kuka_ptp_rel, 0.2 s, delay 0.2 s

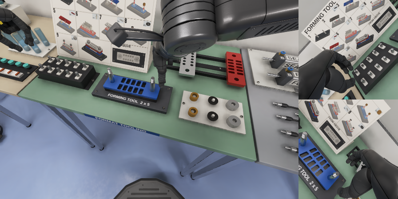R joints 137 25 -107 119 80 -74 93, 458 -32 113, 2 -1 -100, 100 5 2, 68, tips 15 5 125, 24 88 125, 6 88 125, -10 41 64, -22 40 58. L joints 107 71 -74 86 102 -72 -16, 555 398 142, 6 -4 -100, -85 52 -7, 18, tips 15 -31 124, 24 -64 126, 6 -63 125, -10 -40 66, -21 -39 60. Torso joints 176. Camera 160 1 396, 58 0 -82, 0 -100 0

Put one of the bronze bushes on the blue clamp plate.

R: PTP_REL {A1 -1.72, A2 9.16, A3 -2.14, A4 3.30, A5 -1.61, A6 5.14, A7 -11.52}
L: PTP_REL {A1 -0.15, A2 0.00, A3 -0.06, A4 -0.07, A5 0.03, A6 0.12, A7 -0.10}
L: GRIP(18.1)
